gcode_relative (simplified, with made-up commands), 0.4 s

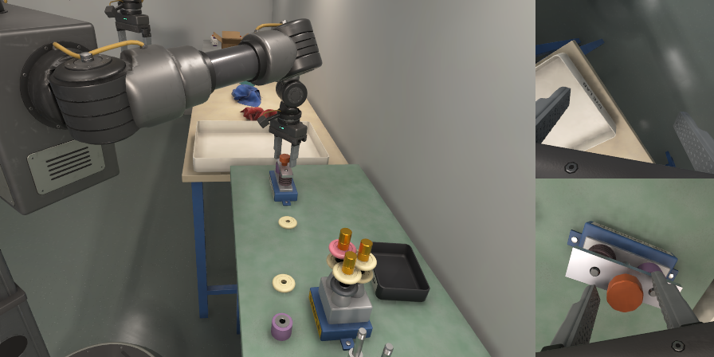R 638 -231 110, 0 0 -100, 22 98 0, 56. L 551 313 337, 0 0 -100, 0 100 0, 110. Base. Camera -200 -732 619, 71 48 -51, 58 -81 6

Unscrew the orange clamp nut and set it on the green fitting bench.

T1 G91 G1 X0.4 Y0.2 Z-0.2 A0.0 B0.0 C0.0 S15.9
